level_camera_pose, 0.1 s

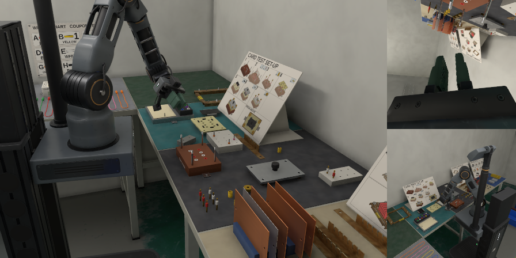R -54 384 1103, 45 41 -80, 68 42 60, 16. Base. Camera 557, 0 40 92, 100 1 0
R486596526545541420568542560016 B500500500

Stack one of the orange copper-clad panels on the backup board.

R489596521534543416579535550016
